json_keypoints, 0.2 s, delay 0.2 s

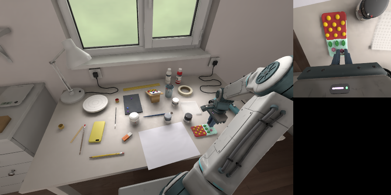R 389 -328 784, 0 0 -100, 100 0 0, 13. Base. Head -11 42. Camera 5 134 1421, 72 -14 -67, -20 -98 0
{"arm": {"points": [388.8, -328.5, 903.6, 372.1, -328.2, 783.6, 405.0, -328.0, 783.5]}, "base": [0.0, 0.0, 0.000], "head": [-0.197, 0.740]}

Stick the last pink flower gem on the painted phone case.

{"arm": {"points": [387.6, -328.5, 893.4, 374.1, -328.0, 773.4, 400.6, -328.1, 773.4]}}
